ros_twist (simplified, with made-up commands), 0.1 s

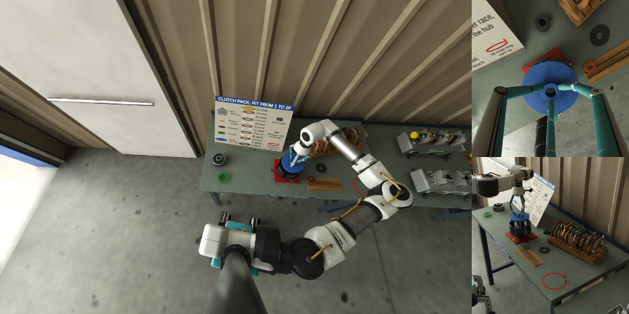R 512 -254 174, -2 -2 -100, -79 -61 3, 35, tips 0 -23 198, 21 14 199, -20 13 200. Base. Camera 40 2 1115, 42 9 -91, 20 -98 -1

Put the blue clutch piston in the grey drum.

twist: {linear: {x: -0.001, y: -0.004, z: -0.100}, angular: {x: 0.00, y: 0.00, z: 0.00}}
gripper: {position: 0.020}
thumb: {thumb_x: 0.000, thumb_y: 0.000, thumb_z: 0.000}
index: {index_x: 0.000, index_y: 0.000, index_z: 0.000}
middle: {middle_x: 0.000, middle_y: 0.000, middle_z: 0.000}
cmd_vel: {linear: {x: 0.000, y: 0.000}, angular: {z: 0.00}}
